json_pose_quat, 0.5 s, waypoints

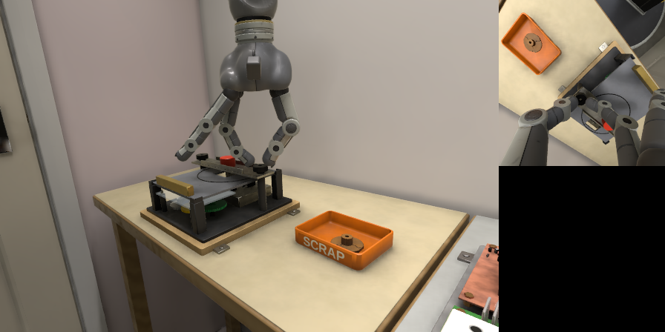R 546 -111 922, 1 4 -100, -48 87 3, 12, tips 0 -19 176, 30 122 159, 0 17 178, -30 124 157. Camera 138 -383 1028, 79 56 -25, 57 -82 -7
{"arm": {"position": [0.546, -0.111, 0.922], "rotation": [0.012, -0.250, 0.968, 0.020], "gripper": 0.012, "thumb": [0.000, -0.019, 0.176], "index": [0.030, 0.122, 0.159], "middle": [0.000, 0.017, 0.178], "ring": [-0.030, 0.124, 0.157]}}

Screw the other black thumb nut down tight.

{"arm": {"rotation": [0.009, -0.196, 0.980, 0.022], "gripper": 0.000, "thumb": [0.000, -0.012, 0.176], "index": [0.030, 0.124, 0.157], "middle": [0.000, 0.010, 0.178]}}
